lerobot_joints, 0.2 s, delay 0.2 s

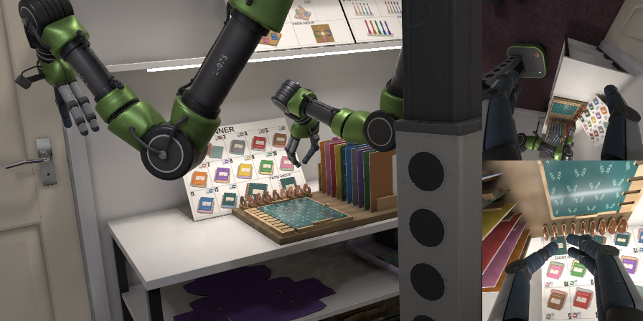R joints -3 12 97 -45 -101 -76, 589 -281 943, 33 -9 -94, 26 97 0, 13, tips 0 -15 146, 12 14 147, -12 14 147. L joints 38 29 117 37 -115 168, 494 439 1171, -2 -21 -98, 100 -7 0, 126, tips 0 75 145, 12 -74 147, -12 -74 147. Torso joints 696. Base. Camera -581 830 1295, 78 -59 -21, -61 -79 -8
{"right_j1.pos": -3.4, "right_j2.pos": 12.1, "right_j3.pos": 96.7, "right_j4.pos": -44.8, "right_j5.pos": -100.8, "right_j6.pos": -76.4, "right_grip.pos": 10, "right_thumb_x.pos": 0.0, "right_thumb_y.pos": -15.2, "right_thumb_z.pos": 145.5, "right_index_x.pos": 11.5, "right_index_y.pos": 14.4, "right_index_z.pos": 146.9, "right_middle_x.pos": -11.5, "right_middle_y.pos": 14.4, "right_middle_z.pos": 146.9, "left_j1.pos": 37.9, "left_j2.pos": 28.8, "left_j3.pos": 117.4, "left_j4.pos": 36.9, "left_j5.pos": -114.5, "left_j6.pos": 167.7, "left_grip.pos": 100, "left_thumb_x.pos": 0.0, "left_thumb_y.pos": 75.4, "left_thumb_z.pos": 145.1, "left_index_x.pos": 11.5, "left_index_y.pos": -74.1, "left_index_z.pos": 146.5, "left_middle_x.pos": -11.5, "left_middle_y.pos": -74.1, "left_middle_z.pos": 146.5, "t1.pos": 696.5, "forward.pos": 0.0, "left.pos": 0.0, "turn_left.pos": 0.0}

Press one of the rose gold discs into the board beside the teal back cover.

{"right_j1.pos": 2.1, "right_j2.pos": 15.6, "right_j3.pos": 86.4, "right_j4.pos": -42.1, "right_j5.pos": -92.4, "right_j6.pos": -76.0, "right_grip.pos": 10, "right_thumb_x.pos": 0.0, "right_thumb_y.pos": -15.0, "right_thumb_z.pos": 145.7, "right_index_x.pos": 11.5, "right_index_y.pos": 14.8, "right_index_z.pos": 146.3, "right_middle_x.pos": -11.5, "right_middle_y.pos": 14.8, "right_middle_z.pos": 146.3, "left_j1.pos": 38.0, "left_j2.pos": 21.5, "left_j3.pos": 114.9, "left_j4.pos": 34.8, "left_j5.pos": -106.7, "left_j6.pos": 161.6, "left_grip.pos": 100, "left_thumb_x.pos": 0.0, "left_thumb_y.pos": 75.9, "left_thumb_z.pos": 145.0, "left_index_x.pos": 11.5, "left_index_y.pos": -74.1, "left_index_z.pos": 146.5, "left_middle_x.pos": -11.5, "left_middle_y.pos": -74.1, "left_middle_z.pos": 146.5, "t1.pos": 696.4, "forward.pos": 0.0, "left.pos": 0.0, "turn_left.pos": 0.0}
